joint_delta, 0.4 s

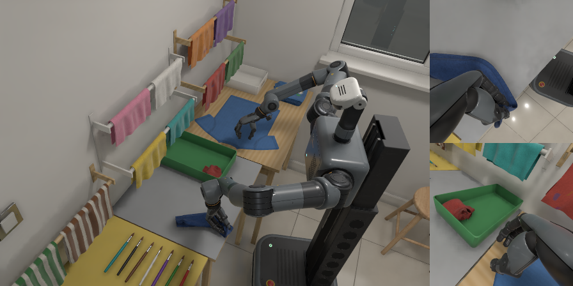R joints 98 131 -133 126 -85 21 -171, 389 -342 121, 0 26 -97, 100 -4 -1, 35, tips 17 21 123, 26 73 125, 6 73 125, -15 73 121. L joints 94 48 -117 106 104 -60 36, 430 154 25, -69 38 -62, -54 30 79, 0, tips 16 -36 125, 24 -51 125, 6 -51 125, -13 -48 121. Torso joints 617. Base. Camera 465 1039 1346, 4 -73 -68, -99 -12 7

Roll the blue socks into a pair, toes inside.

R501499500499501500500501t500500500i500500500m500499500r500499500 L497491506485505495496500t506461481i498521490m500512493r500499500 B500500500
